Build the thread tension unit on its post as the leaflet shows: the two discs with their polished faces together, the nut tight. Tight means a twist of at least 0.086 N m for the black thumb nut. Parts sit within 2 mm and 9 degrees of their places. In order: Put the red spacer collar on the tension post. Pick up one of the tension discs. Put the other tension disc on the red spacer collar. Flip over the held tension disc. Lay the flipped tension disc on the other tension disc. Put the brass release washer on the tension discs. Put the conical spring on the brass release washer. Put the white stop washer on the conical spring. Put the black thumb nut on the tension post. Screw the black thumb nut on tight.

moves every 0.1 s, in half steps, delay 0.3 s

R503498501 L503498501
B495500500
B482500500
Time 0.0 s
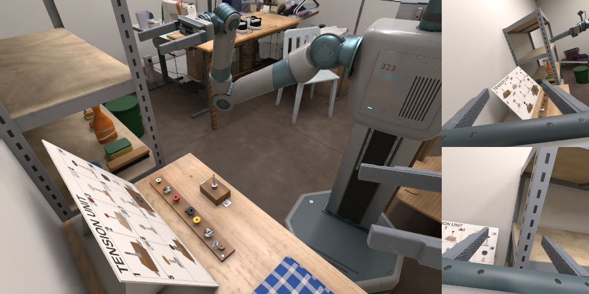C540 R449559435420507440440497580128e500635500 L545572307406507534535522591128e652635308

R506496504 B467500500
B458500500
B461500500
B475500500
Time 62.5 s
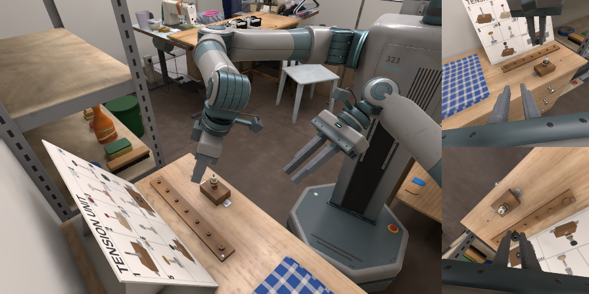C540 R482625372471596506502507400019e493566454 L539621364429564472463500593024e636609322

R532502533505424466500
R524510526504446476500
R518512518502468486500
R512510510501484493500
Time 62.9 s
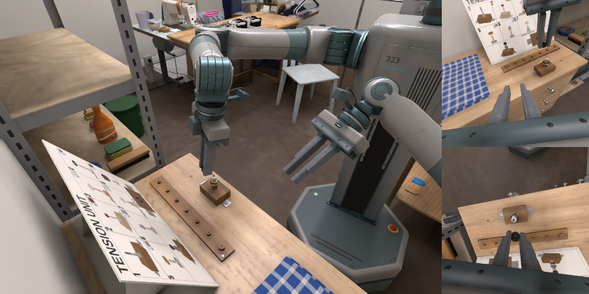C540 R487625378491600500549504413019e491569463 L539621364429564472463500593024e636609322

hold
hold
R503498501
hold
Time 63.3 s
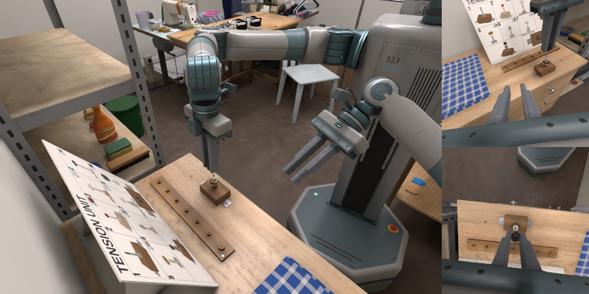C540 R490627380500600500565500424019e490570465 L539621364429564472463500593024e636609322

hold
R503500501
R505502502
R506508504
R506510504
R504512504
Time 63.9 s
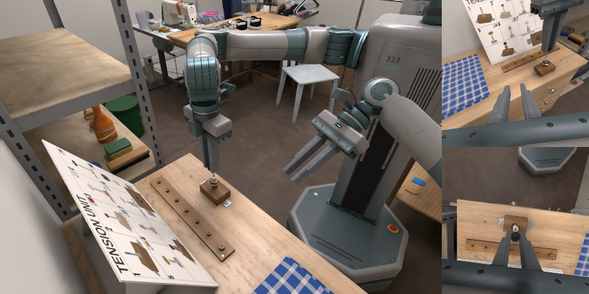C540 R490628381500600500565500424019e490571465 L539621364429564472463500593024e636609322

R504510504e500500500
R506510504
R506510504
R506510504
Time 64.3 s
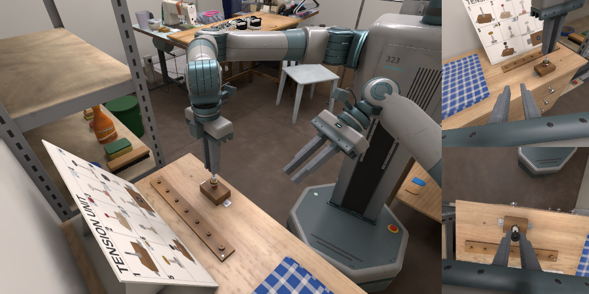C540 R490630381500600500565500424019e490572466 L539621364429564472463500593024e636609322

R504510503
R504510503
R503510501
R503510501
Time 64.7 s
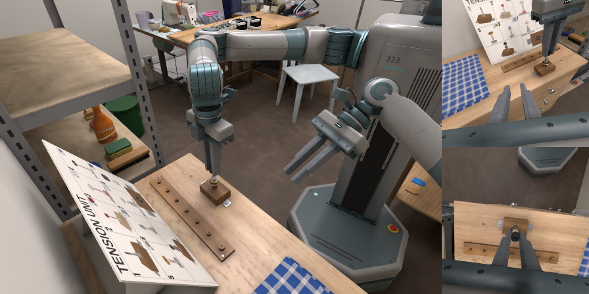C540 R491632382500600500565500424019e490572467 L539621364429564472463500593024e636609322

R503510501
R503510501
R504510500
R504508500
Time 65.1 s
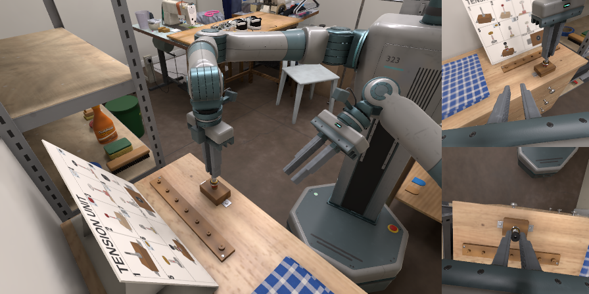C540 R491634382500600500565500424019e490572467 L539621364429564472463500593024e636609322

hold
R503502501
hold
hold
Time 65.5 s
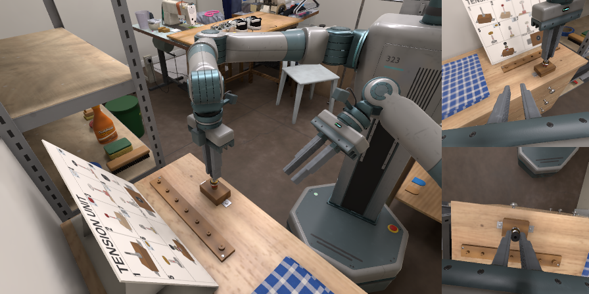C540 R491635382500600500565500424019e490573467 L539621364429564472463500593024e636609322

R503502501500546500500
R503502501500592500500
R503502501500632500500
R503502501500648500500e501496497
R503502501500656500500
R503502501500658500500
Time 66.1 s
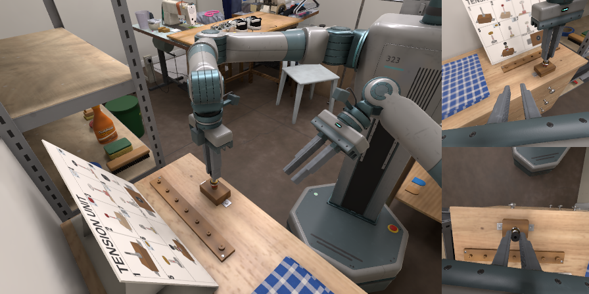C540 R491635382500600500545500411019e490573467 L539621364429564472463500593024e636609322

R503502501500658500500
R503502501500658500500
R503502501500658500500
R503502501500660500500e501494497
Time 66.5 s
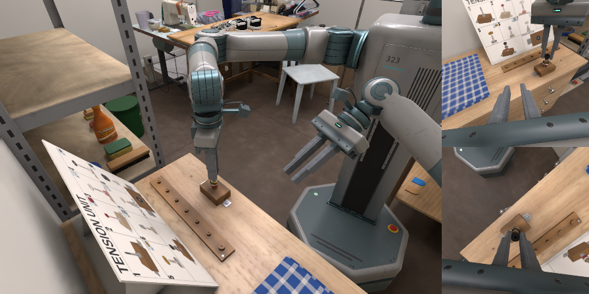C540 R491635382500600500467500406019e490572467 L539621364429564472463500593024e636609322

R503502501500660500500
R503502501500660500500
R503502501500660500500
R503502501500658500500
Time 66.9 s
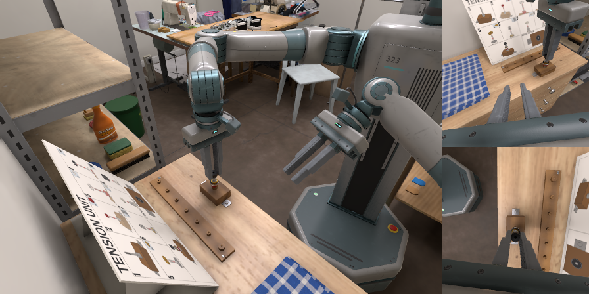C540 R491635382500600500408500460019e490572467 L539621364429564472463500593024e636609322

R503502501500658500500e501498493
R503502501500658500500
R503502501500660500500
R503502501500660500500
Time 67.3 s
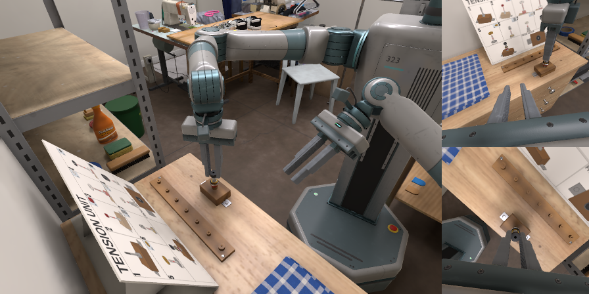C540 R491635382500600500409500541019e490571467 L539621364429564472463500593024e636609322

R503502501500660500500e501494497
R503502501500658500500
R503502501500658500500
R503502501500658500500
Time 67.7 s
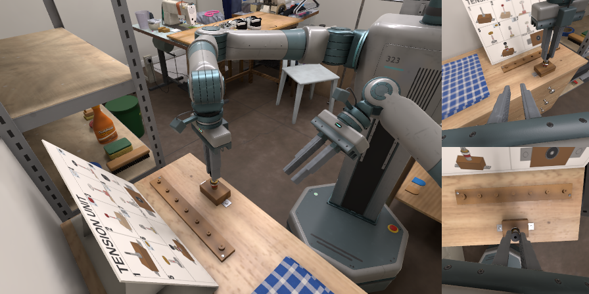C540 R491635382500600500458500591019e490571467 L539621364429564472463500593024e636609322

R503502501500660500500e501496497
R503502501500652500500
R503502501500614500500
hold
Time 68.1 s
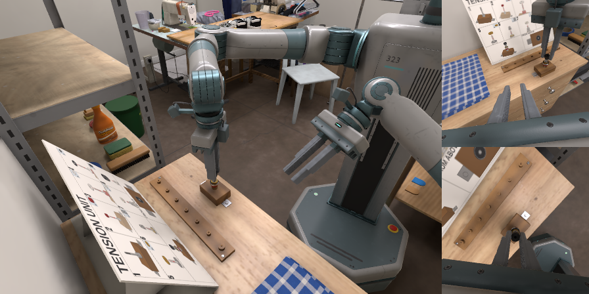C540 R491635382500600500548500588019e490570467 L539621364429564472463500593024e636609322

hold
R503502501500512500500
hold
hold
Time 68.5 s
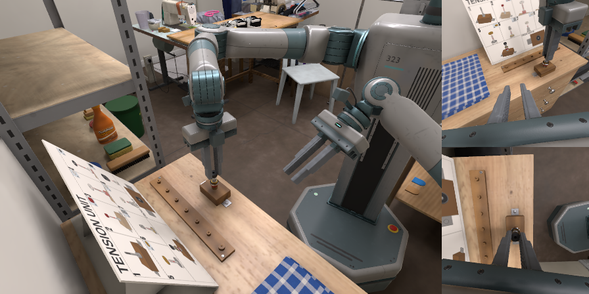C540 R491635382500600500587500550019e490569467 L539621364429564472463500593024e636609322

hold
R503498501
hold
hold
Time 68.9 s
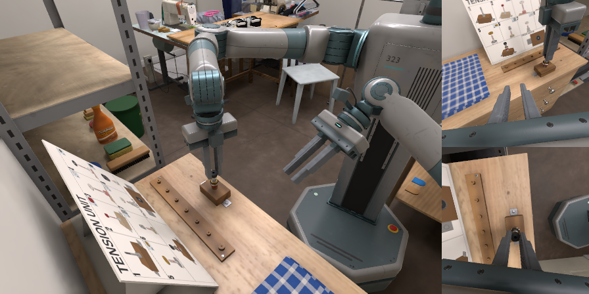C540 R491635382500600500589500545019e490569467 L539621364429564472463500593024e636609322

hold
R503500501500456500512
R503502501500410500500
R504502500500370500500
R504500500500354500500
R504498500500348500500e500508496
R503496501500346500500
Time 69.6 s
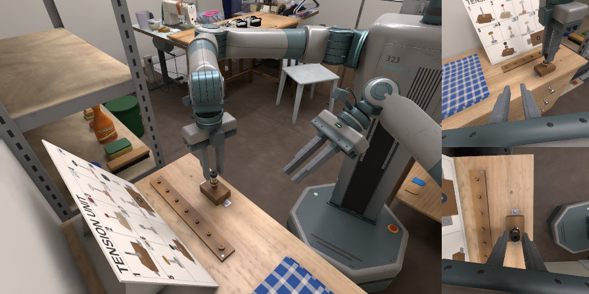C540 R491635382500600500581500559031e490569467 L539621364429564472463500593024e636609322

R503498501500344500500
R503498501500344500500e500506496
R503498501500344500500
R503498501500344500500
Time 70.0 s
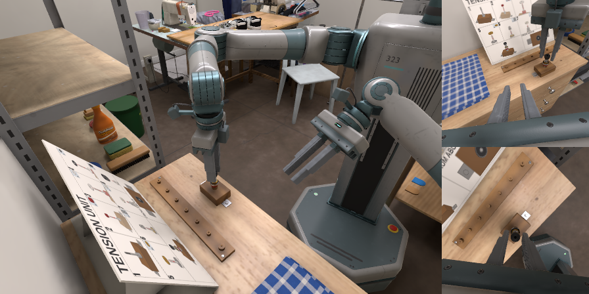C540 R491636382500600500507500600031e490571467 L539621364429564472463500593024e636609322

R503498501500344500500
R502498499500344500500e501500497
R502498499500344500500
R503496501500344500500
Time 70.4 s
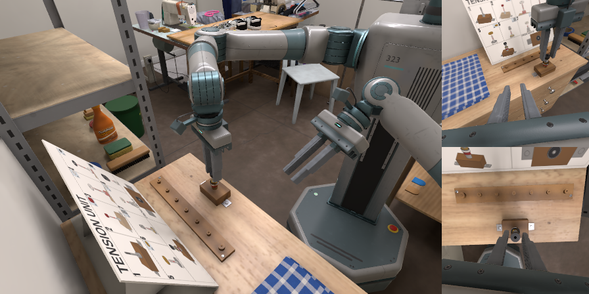C540 R491636382500600500432500573031e490572467 L539621364429564472463500593024e636609322

R503496501500344500500
R503496501500346500500
R503498501500346500500
R503498501500346500500
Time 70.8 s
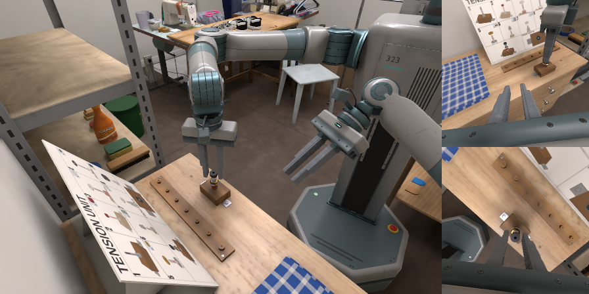C540 R491636382500600500400500500031e490572467 L539621364429564472463500593024e636609322

R503498501500344500500e500504500
R503498501500344500500
R503498501500344500500
R503498501500344500500
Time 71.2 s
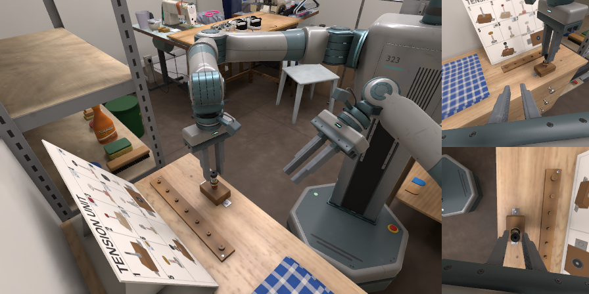C540 R491636382500600500431500427031e490573467 L539621364429564472463500593024e636609322

R503498501500344500500
R503498501500344500500e501500493
R503496501500344500500
R503496501500352500500
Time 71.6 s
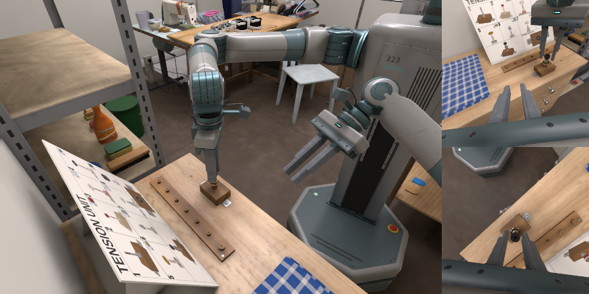C540 R491636382500600500496500400031e490573467 L539621364429564472463500593024e636609322

R504496500500390500500
hold
hold
hold
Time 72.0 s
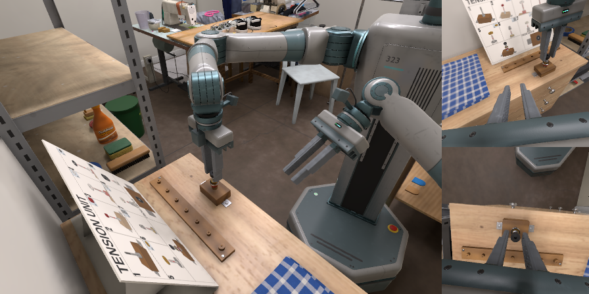C540 R491636382500600500570500428031e490574467 L539621364429564472463500593024e636609322

hold
hold
R503498501500544500480
R503498501500590500500
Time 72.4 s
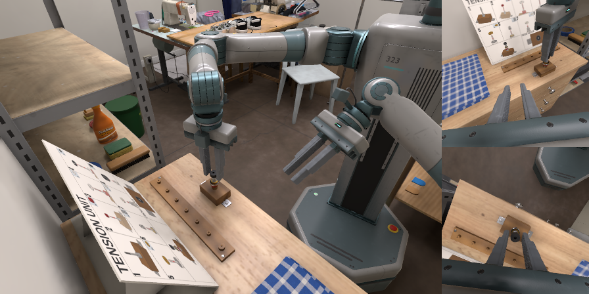C540 R491636382500600500587500450031e490574467 L539621364429564472463500593024e636609322

R503498501500630500500
R503498501501646502500e501494497
R503498501500652500500
R503498501500654500500
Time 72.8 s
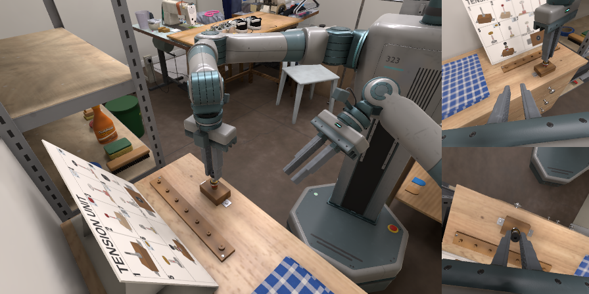C540 R491636382500600500578499437021e490574467 L539621364429564472463500593024e636609322

R503498501500654500500
R503498501500656500500
R503498501500656500500e501498493
R503498501500656500500
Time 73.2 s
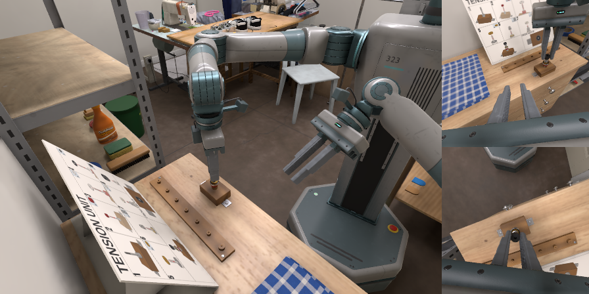C540 R491636382500600500502500400021e490573467 L539621364429564472463500593024e636609322

R503498501500656500500
R503498501500654500500e501494497
R503498501500654500500
R503498501500656500500
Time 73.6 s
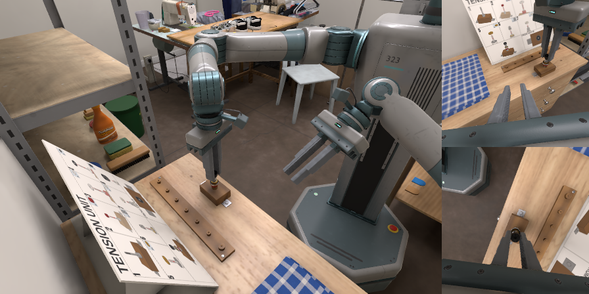C540 R491636382500600500428500430021e490573467 L539621364429564472463500593024e636609322

R503498501500656500500
R503498501500656500500
R503498501500656500500e502492495
R503498501500656500500
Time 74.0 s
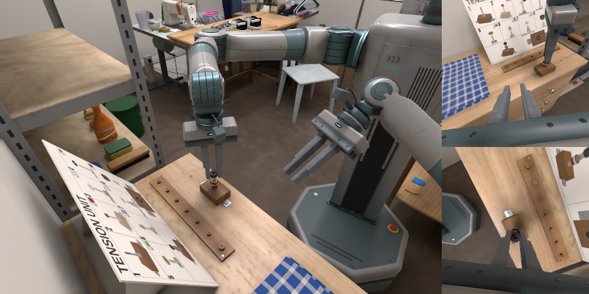C540 R491636382500600500400500504021e490572467 L539621364429564472463500593024e636609322

R503498501500656500500
R503498501500654500500
R503498501500654500500
R503498501500654500500
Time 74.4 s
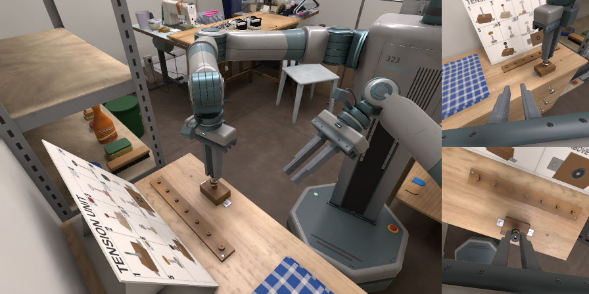C540 R491636382500600500427500569021e490571467 L539621364429564472463500593024e636609322

R503498501500656500500e501494497
R504498500500656500500
R504498500500656500500
R504498500500648500500
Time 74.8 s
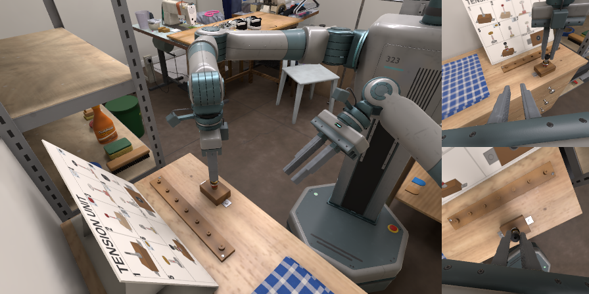C540 R491636382500600500510500600021e490571467 L539621364429564472463500593024e636609322

R504498500500610500500
R503498501500566500500
hold
hold
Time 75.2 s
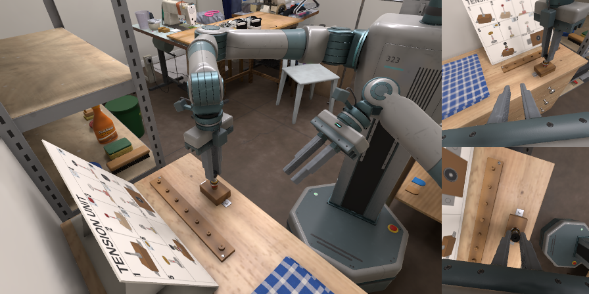C540 R491636382500600500578500562021e490570467 L539621364429564472463500593024e636609322

hold
hold
R504498500500454500511
R504498500500410500500e501500493
